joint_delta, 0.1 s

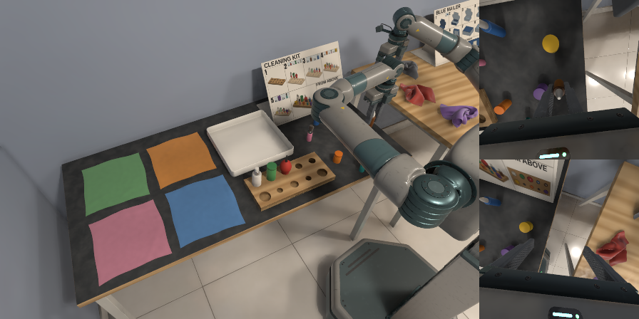R joints 81 48 -58 98 -93 115 -133, 611 -340 998, 0 0 -100, 0 -100 0, 128. L joints 89 -6 -88 87 -91 92 -95, 508 -182 896, 0 0 -100, -16 -99 0, 27. Torso joints 635. Base. Camera -34 849 1810, 56 -35 -75, -56 -83 -4

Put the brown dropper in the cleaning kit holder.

L517511515511518515501496
